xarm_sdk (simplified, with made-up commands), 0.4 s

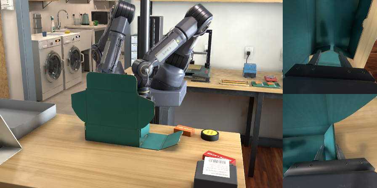R 476 -85 33, 50 -1 -87, -1 -100 1, 33. L 470 118 83, 3 0 -100, -100 1 -3, 59. Base. Camera 1635 426 549, -93 -25 -28, -26 97 1
right.set_servo_cartesian([475.6, -84.7, 32.9, 179.5, -29.8, -0.4])
right.set_gripper_position(259)
left.set_servo_cartesian([469.6, 117.7, 82.7, -178.1, -0.1, -90.5])
left.set_gripper_position(456)
base.move(0.0, 0.0, 0.0)

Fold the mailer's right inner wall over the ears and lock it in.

right.set_servo_cartesian([475.4, -94.3, 28.0, 179.8, -30.1, -0.6])
right.set_gripper_position(108)
left.set_servo_cartesian([468.8, 118.6, 73.8, -178.5, 0.0, -90.6])
left.set_gripper_position(460)
base.move(0.0, 0.1, 0.0)
